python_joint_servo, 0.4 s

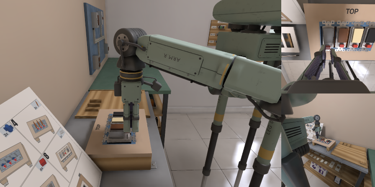R joints -75 101 72 120 71 100 142, 611 88 115, 0 0 -100, -17 -98 0, 13. Torso joints 590. Base. Camera 700 553 405, -23 -90 -37, -97 23 2
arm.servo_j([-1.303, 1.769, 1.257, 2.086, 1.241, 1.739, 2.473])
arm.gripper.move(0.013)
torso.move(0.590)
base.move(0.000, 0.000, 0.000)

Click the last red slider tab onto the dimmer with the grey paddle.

arm.servo_j([-1.306, 1.748, 1.286, 2.106, 1.271, 1.720, 2.466])
arm.gripper.move(0.008)
